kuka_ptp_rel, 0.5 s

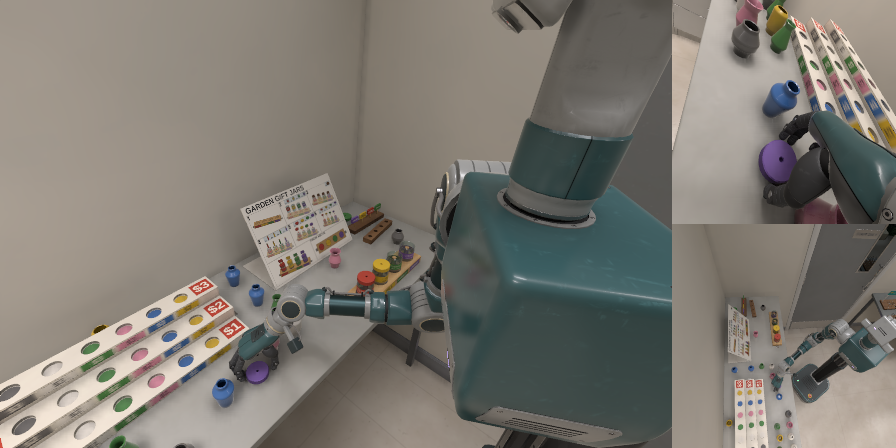R joints -3 16 -6 93 33 -55 -29, 468 -166 22, 0 1 -100, 87 49 1, 65, tips 15 7 124, 24 86 125, 7 87 125, -10 40 66, -22 39 60. Torso joints 912. Base. Camera 195 294 780, 15 -84 -53, -98 -19 3

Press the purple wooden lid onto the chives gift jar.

GRIP(53.3)
SET_thumb({thumb_x 0.1, thumb_y 6.3, thumb_z 0.0})
SET_index({index_x 0.0, index_y -5.8, index_z 0.0})
SET_middle({middle_x 0.0, middle_y -5.1, middle_z 0.0})
